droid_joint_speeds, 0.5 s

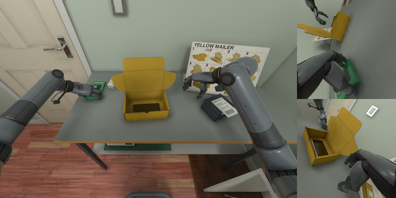R joints 18 41 -4 123 58 -84 -2, 554 -216 151, 7 7 -99, 77 63 10, 60, tips 17 9 124, 27 85 125, 6 85 125, -16 85 121. L joints 32 56 -22 74 101 -64 -101, 660 356 19, 50 -4 -86, 1 100 -4, 80, tips 16 1 124, 28 -99 124, 6 -93 125, -13 -42 56. Torso joints 620. Base. Head 0 47. Camera 130 0 554, 68 0 -73, 0 -100 0

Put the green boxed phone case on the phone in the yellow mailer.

[0.00, 0.00, 0.00, 0.00, 0.00, 0.00, 0.00, 0.37, 0.000, 0.000, 0.000, 0.000, 0.000, 0.000, 0.000, 0.000, 0.000, 0.000, 0.000, 0.000, -0.52, 0.31, 0.17, 0.65, 0.11, 0.21, 0.16, 0.32, 0.000, 0.000, 0.000, 0.000, 0.000, 0.000, 0.000, 0.000, 0.000, 0.000, 0.000, 0.000, 0.000, 0.000, 0.000, 0.000, 0.00, 0.00]
